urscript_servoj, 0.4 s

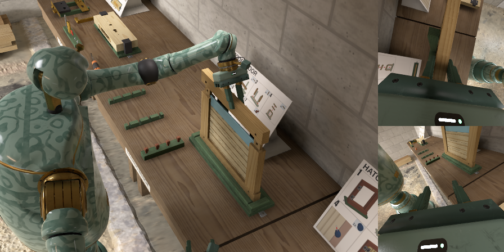R joints -1 66 3 105 -71 83 -104, 388 -295 244, 15 93 -34, 99 -16 -1, 54. L joints 83 22 -40 60 120 -124 -1, 623 159 349, 12 -48 -87, -97 -25 0, 28. Torso joints 368. Base. Camera 187 -1024 1323, 17 74 -65, 98 -22 0
servoj([-0.0196, 1.1441, 0.0477, 1.8396, -1.2343, 1.4512, -1.8069]) # right
rq_move(130) # right
servoj([1.4400, 0.3755, -0.6990, 1.0503, 2.0874, -2.1600, -0.0203]) # left
rq_move(190) # left
set_torso([0.368])
set_base([0.000, 0.000, 0.0000])

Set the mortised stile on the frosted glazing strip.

servoj([1.4243, 0.3799, -0.6973, 1.0646, 2.0749, -2.1465, -0.0202]) # left
rq_move(255) # left
set_base([0.000, 0.000, -0.0001])
